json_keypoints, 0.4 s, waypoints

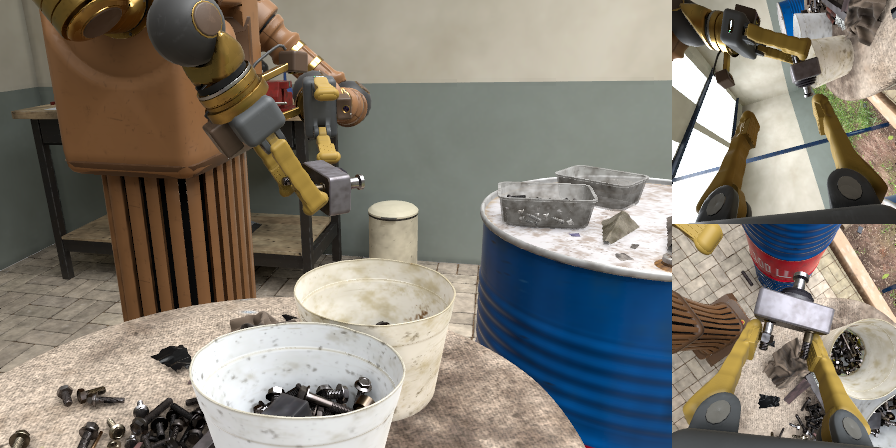R 375 -346 167, 36 38 -85, 67 -74 -5, 54. L 373 -214 218, 36 -93 -10, -3 9 -100, 68. Camera 586 -950 341, -26 91 -32, 97 26 -3
{"right": {"points": [331.9, -392.1, 269.2, 350.2, -318.6, 169.0, 399.4, -373.7, 164.9]}, "left": {"points": [329.2, -102.9, 229.5, 371.3, -210.2, 174.3, 374.3, -218.1, 261.8]}}

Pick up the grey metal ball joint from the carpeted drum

{"right": {"points": [350.7, -392.2, 301.9, 362.8, -316.0, 205.0, 409.9, -355.9, 199.3]}, "left": {"points": [331.2, -119.7, 224.0, 373.5, -226.9, 168.7, 376.4, -234.8, 256.2]}}
